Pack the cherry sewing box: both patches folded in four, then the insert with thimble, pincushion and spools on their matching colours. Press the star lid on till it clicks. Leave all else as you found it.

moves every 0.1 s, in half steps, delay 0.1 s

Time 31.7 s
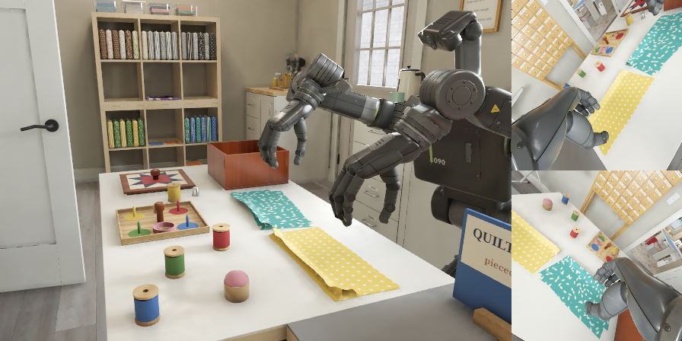C515 R522554482499600499411499454046t515516624i521578625m504577625r488578622l473580609e541521573 L550559407500600499599500487046t515484625i521423625m504422625r487422622l472420609e648537402

R512476609501498498500 L543482555500530500500e523498491
R512474611501498498500e512504602 L544482556501530498500
R511474613e517504600 L544482556501530498500
R512472611501498498500e525508596 L544482556502530501500
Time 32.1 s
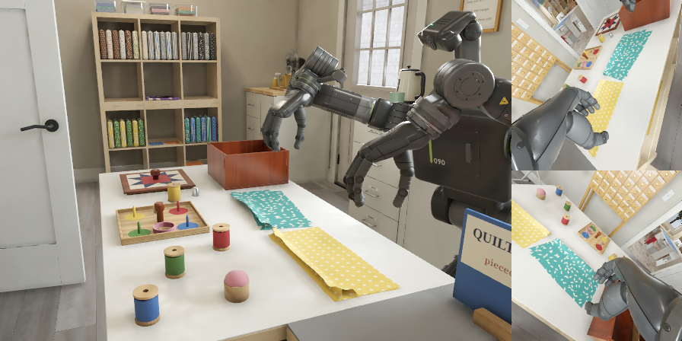C515 R523550502500600499412499452046t515516624i521578625m504577625r488578622l473580609e542521589 L558556417500600499595500468046t515484625i521423625m504422625r487422622l472420609e652537401

R512476609e530510595 L545484554501530498500
R510474608502498501500e534516593 L544482553501530498500
R512474609502496501500 L543480555500532500500
R512474609 L544482556500532500500
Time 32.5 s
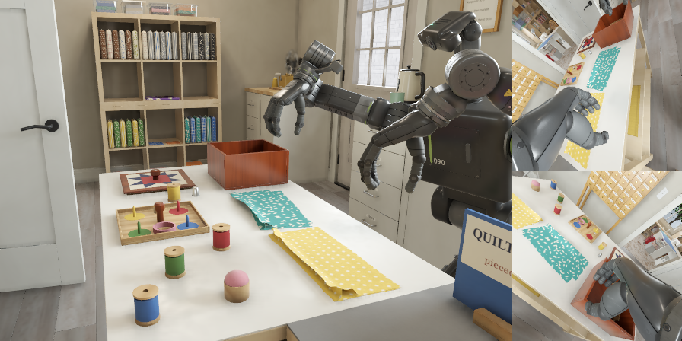C515 R526544528499600499413499451046t515516624i521578625m504577625r488578622l473580609e550525614 L568553430500600499584500446046t515484625i521423625m504422625r487422622l472420609e656537400

R512474609501498498500 L544484553501530498500
R512474609 L544482553501530498500
R513476607501498498500 L544482553501530498500
R514474605 L544482553501530498500
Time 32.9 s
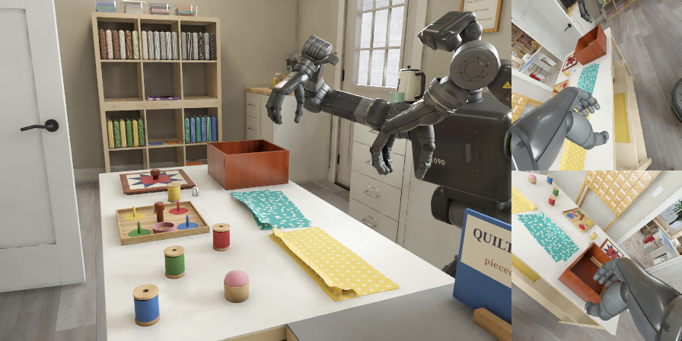C515 R527540548500600499414499450046t515516624i521578625m504577625r488578622l473580609e558530627 L576550441500600499572499430046t515484625i521423625m504422625r487422622l472420609e656537400

R512474604 L544484553501530498500e500496500
R512484594500498500500 L540492548502528501500e500498500
R509494580 L535500540500524500500e500502500
R507498548 L522504524501514498500
